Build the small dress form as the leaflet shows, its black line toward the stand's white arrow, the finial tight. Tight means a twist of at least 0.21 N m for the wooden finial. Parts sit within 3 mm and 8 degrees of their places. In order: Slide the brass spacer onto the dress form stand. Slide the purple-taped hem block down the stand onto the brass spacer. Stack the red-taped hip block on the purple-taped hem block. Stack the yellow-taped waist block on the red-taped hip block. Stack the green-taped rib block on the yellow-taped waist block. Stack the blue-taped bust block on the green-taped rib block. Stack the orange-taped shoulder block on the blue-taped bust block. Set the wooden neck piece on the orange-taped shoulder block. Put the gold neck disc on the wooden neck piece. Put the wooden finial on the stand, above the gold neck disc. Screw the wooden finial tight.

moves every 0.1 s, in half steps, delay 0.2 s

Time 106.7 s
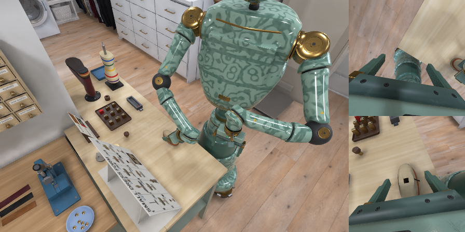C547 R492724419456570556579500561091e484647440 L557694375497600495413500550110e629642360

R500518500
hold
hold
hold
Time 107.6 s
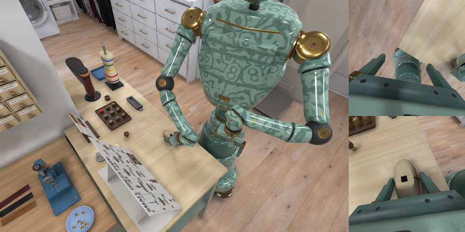C547 R492729419457571555579500562064e487649440 L557694375497600495413500550110e629642360

R500470500500500500490
R493450509502498501500
R479436527
R461432546502498501500
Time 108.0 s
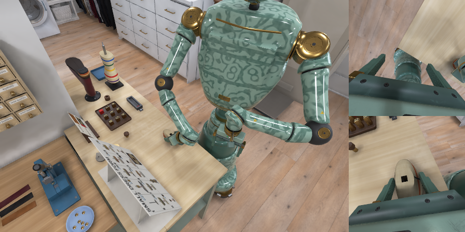C547 R492726419456571555579500562064e485648440 L557694375497600495413500550110e629642360

R449436561503498502500
R441444571504498501500
R439448574504498501500
R437450575503498502500
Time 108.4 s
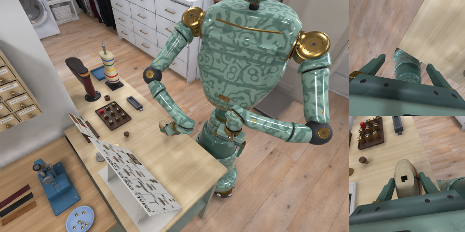C547 R484711429454571554577501564064e466636449 L557694375497600495413500550110e629642360

R437452575503498502500
R436454577502498501500
R436456577502498501500
R437456575502498501500
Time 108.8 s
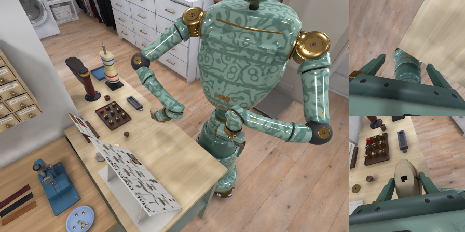C547 R470701444453570554576501565064e453626464 L557694375497600495413500550110e629642360

R437456575
R437456575
R437458575502498501500
R437460575
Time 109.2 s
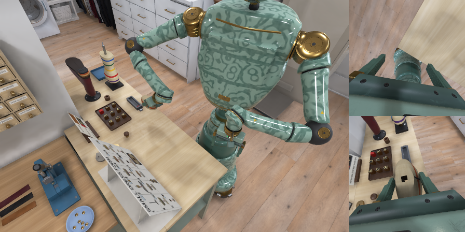C547 R458693458452570553575501566064e448618480 L557694375497600495413500550110e629642360

R437460575
R437460575500500500500
R436458577
R436460577
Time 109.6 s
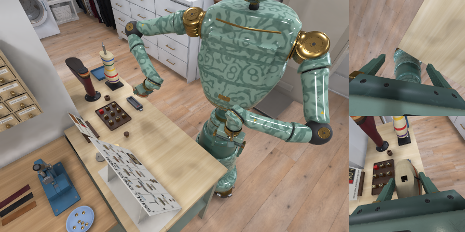C547 R445684474451569553574501567064e447607501 L557694375497600495413500550110e629642360

R435462576
R435462576500500500500
R436462574
R435462576498502499500
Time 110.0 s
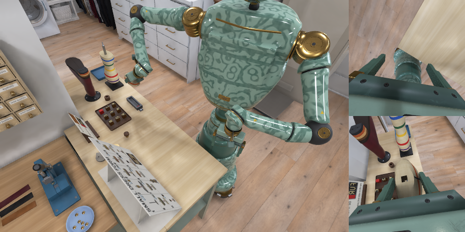C547 R429675493452570553574501567064e455592523 L557694375497600495413500550110e629642360

R435462576
R435462576
R436464574e537480537
R437462573500502500500
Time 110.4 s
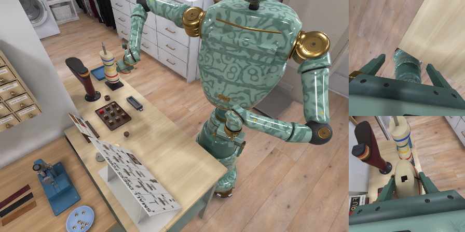C547 R415667509453570553575501566064e464583533 L557694375497600495413500550110e629642360

R441460568
R451460555
R466462537
R481472521
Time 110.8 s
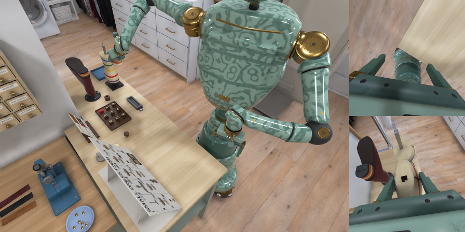C547 R402659524454571553576500565064e470579538 L557694375497600495413500550110e629642360

R494486508
hold
hold
hold
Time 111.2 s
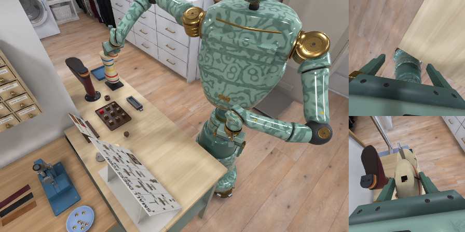C547 R399654528453570553576501566064e471578539 L557694375497600495413500550110e629642359

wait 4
R499472502
R494446508
R479428527e523490516
R461428546e520498516
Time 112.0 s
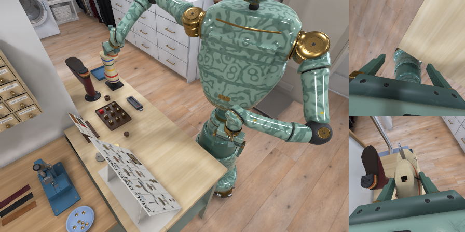C547 R398651528453570553576501566064e473577541 L557694375497600495413500550110e629642359

R446446562
R441470568
R451492555
R466510539
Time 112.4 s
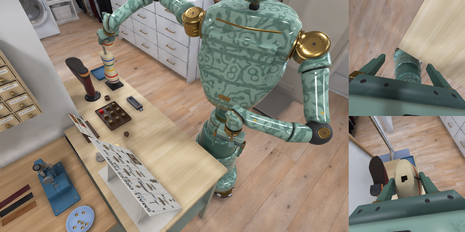C547 R390638538454571553576500565064e475577542 L557694375497600495413500550110e629642360

R481522521
R494528508
R499532502
R500532500
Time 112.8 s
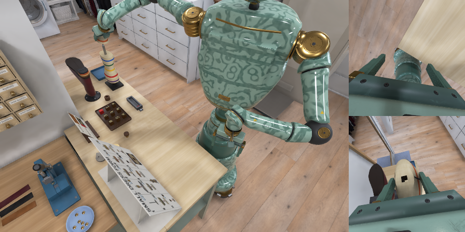C547 R383641546453571553576501565064e472579541 L557694375497600495413500550110e629642360

R501532498e492516497
R503532500e492514497
R503536500
R503540500
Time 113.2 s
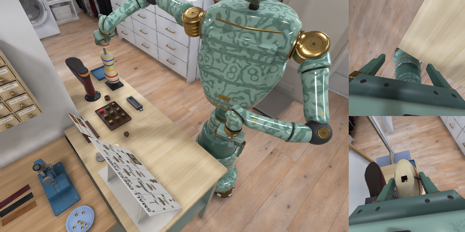C547 R383647546453570554576500565064e471580540 L557694375497600495413500550110e629642360

R500550500
R500556500
R501548498
R501532498
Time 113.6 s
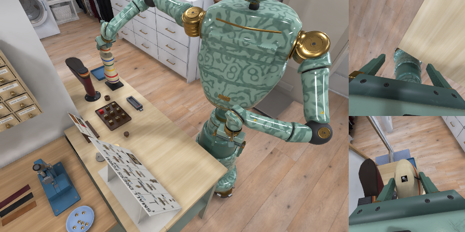C547 R383658546453570553576500566064e467583537 L557694375497600495413500550110e629642360

R503516500
hold
hold
hold
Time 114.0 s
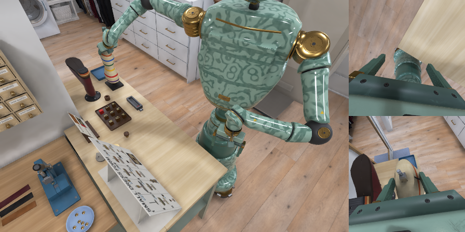C547 R383664546453570553575501566064e465584535 L557694375497600495413500550110e629642360

R502502501500500500516
hold
hold
R500498500
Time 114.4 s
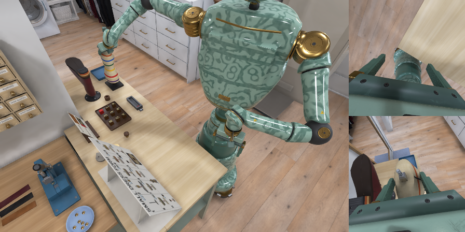C547 R383664546453570553575501566080e465585535 L557694375497600495413500550110e629642360

R506488492
R518472481
R530462465e522488520
R543458450500498500500e528484522
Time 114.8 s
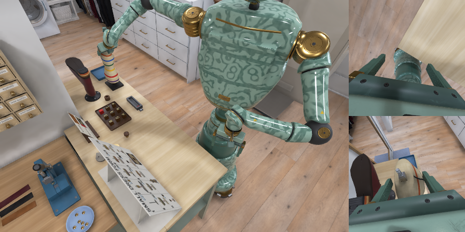C547 R383664545453570553575501566080e466584536 L557694375497600495413500550110e629642360

R546482439500494500494e517490514
R543528437502490501500
R533566439502488501493
R521586445502484501500
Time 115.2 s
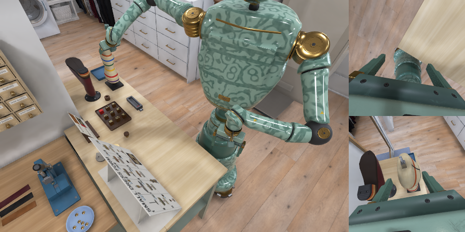C547 R392658534451570552573501568074e470582539 L557694375497600495413500550110e629642359

R508590448500482500491
R499592450500478500500
R487592452500474500500
R477590449498470499500
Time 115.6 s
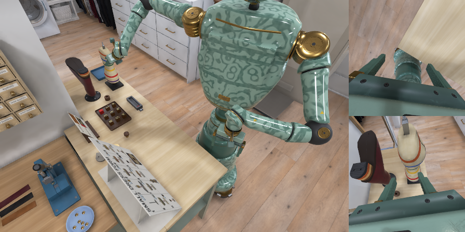C547 R396676522444569547565501576058e461587531 L557694375497600495413500550110e629642360

R468588447498468496500
R463584447498468496500
R463582450498468499500
R466580453498470499500
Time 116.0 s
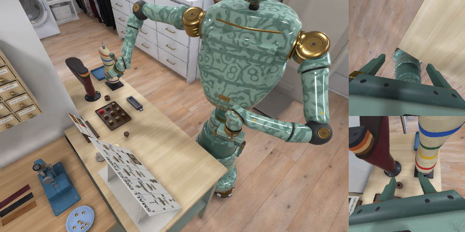C547 R390695511437570533547500588058e453598518 L557694375497600495413500550110e629642360

R473572463498476499500
R481558479500484500500
R488538493500490500500e494530462
R494516498e498514483
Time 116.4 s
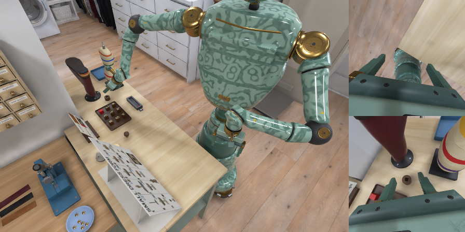C547 R384710503433571521530500595058e450607509 L557694375497600495413500550110e629642360

Re500502497
hold
hold
hold
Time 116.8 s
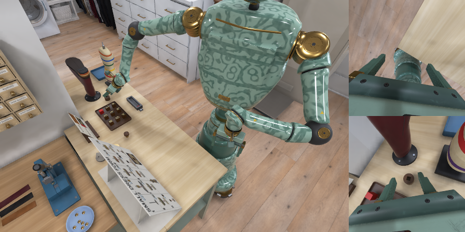C547 R383716502432571518526500597058e449612504 L557694375497600495413500550110e629642359

hold
hold
R499498502
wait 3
R490520503
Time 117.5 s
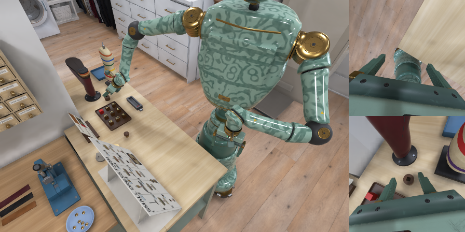C547 R382715502432571518526500597058e449611504 L557694375497600495413500550110e629642359

R479544507
R481554505
R490548503
R499536502
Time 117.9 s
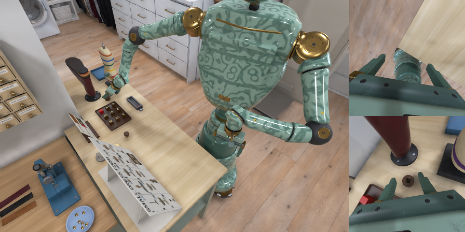C547 R379723503432571518526500597058e450620498 L557694375497600495413500550110e629642359

R502522501
R500510500
R501504498
hold
